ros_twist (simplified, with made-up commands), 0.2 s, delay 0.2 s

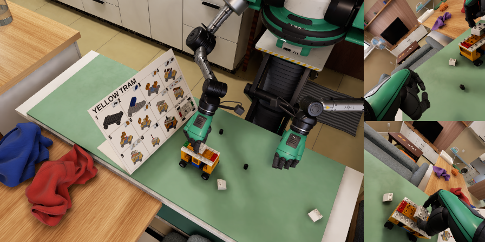R 585 -109 139, -1 1 -100, 100 -2 -1, 15, tips 16 26 124, 16 67 125, 7 45 62, -10 43 55, -22 42 51. L 501 146 142, 1 -1 -100, -100 -1 -1, 0, tips 18 -37 106, 18 -57 108, 7 -44 74, -9 -40 66, -21 -39 59. Base. Camera 1111 146 1017, -53 -33 -78, -53 85 0

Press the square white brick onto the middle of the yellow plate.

right_twist: {linear: {x: -0.004, y: 0.000, z: -0.010}, angular: {x: 0.00, y: 0.00, z: 0.00}}
right_gripper: {position: 0.000}
right_thumb: {thumb_x: 0.000, thumb_y: 0.000, thumb_z: 0.000}
right_index: {index_x: 0.000, index_y: 0.000, index_z: 0.000}
right_middle: {middle_x: 0.000, middle_y: 0.000, middle_z: 0.000}
right_ring: {ring_x: 0.000, ring_y: 0.000, ring_z: 0.000}
right_little: {little_x: 0.000, little_y: 0.000, little_z: 0.000}
left_twist: {linear: {x: 0.000, y: 0.000, z: 0.000}, angular: {x: 0.00, y: 0.00, z: 0.00}}
left_gripper: {position: 0.000}
left_thumb: {thumb_x: 0.000, thumb_y: 0.000, thumb_z: 0.000}
left_index: {index_x: 0.000, index_y: 0.000, index_z: 0.000}
left_middle: {middle_x: 0.000, middle_y: 0.000, middle_z: 0.000}
left_ring: {ring_x: 0.000, ring_y: 0.000, ring_z: 0.000}
left_little: {little_x: 0.000, little_y: 0.000, little_z: 0.000}
cmd_vel: {linear: {x: 0.000, y: 0.000}, angular: {z: 0.00}}
